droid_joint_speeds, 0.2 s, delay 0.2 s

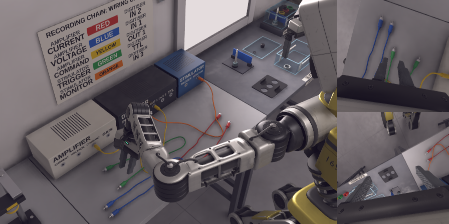R joints 124 43 -88 110 123 -104 73, 340 -150 1088, 0 0 -100, 0 100 0, 110. L joints 87 91 -93 104 -108 96 122, 325 544 859, -12 33 -94, 94 33 0, 27. Torso joints 330. Base. Camera -405 785 1821, 64 -35 -69, -48 -88 0

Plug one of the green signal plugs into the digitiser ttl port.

[0.00, 0.00, 0.00, 0.00, 0.00, 0.00, 0.00, 0.00, -0.27, 0.02, -0.18, -0.16, -0.07, -0.52, -0.01, 0.76, 0.000, 0.000, 0.000, 0.00]
